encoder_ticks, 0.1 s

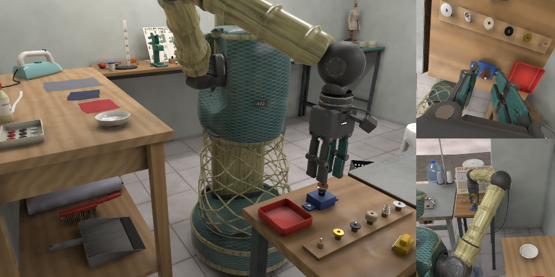R joints 131 16 44 91 -46 -65 27, 790 -35 91, 0 0 -100, 34 -94 0, 36. Torso joints 404. Base. Camera 1363 -382 420, -92 13 -38, 15 99 -1
3539,2234,2543,3080,1522,1311,2360,36,404,0,0,2048

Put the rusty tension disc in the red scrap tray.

3530,2231,2534,3087,1516,1331,2363,36,404,0,0,2048
